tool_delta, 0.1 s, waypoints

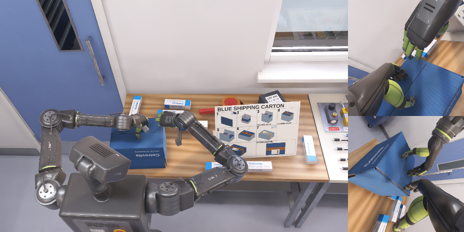R -110 1296 961, 11 87 49, -97 -1 24, 96, tips 15 -12 123, 27 93 127, 4 106 125, -13 107 121, -28 105 102. L -248 1304 937, 0 100 0, -38 0 -92, 58, tips 15 -11 124, 21 -84 125, 4 -83 125, -12 -85 122, -28 -87 109. Base. Camera 2331, -5 79 62, 100 7 0

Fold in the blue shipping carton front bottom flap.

R478468517518496524500t500500501i496509498m500499500r500500500l500500500 L500501508500500501496t502495500i500500500m500498500r500500500l500500500 B500500500
